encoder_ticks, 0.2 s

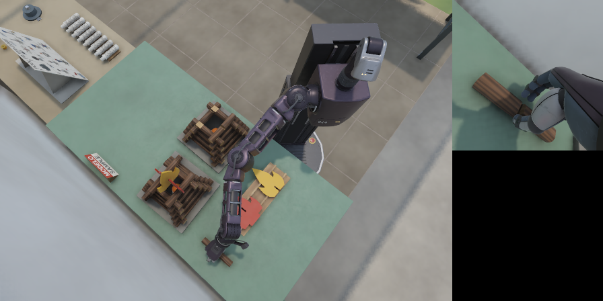R joints 64 47 -57 47 44 -59 44, 622 -473 36, 0 0 -100, 76 -66 0, 30, tips 13 19 104, 19 61 105, 6 63 105, -8 34 55, -18 33 49. Torso joints 610. Base. Camera 573 -438 1225, -31 1 -95, 2 100 0
2780,2582,1395,2586,2544,1374,2550,30,13,19,104,19,61,105,6,63,105,-8,34,55,-18,33,49,610,0,0,2048

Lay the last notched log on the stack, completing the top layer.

2765,2569,1397,2561,2539,1402,2550,23,13,21,104,20,57,104,6,58,104,-8,34,56,-18,33,51,610,0,0,2048
